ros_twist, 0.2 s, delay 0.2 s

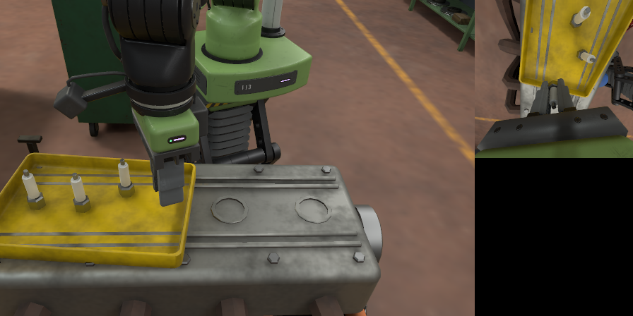R 479 -319 63, 0 0 -100, -100 4 0, 18. Camera 818 -421 398, -67 39 -63, 45 89 7

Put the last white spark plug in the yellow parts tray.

twist: {linear: {x: -0.004, y: -0.014, z: -0.079}, angular: {x: 0.02, y: 0.01, z: -0.13}}
gripper: {position: 0.000}
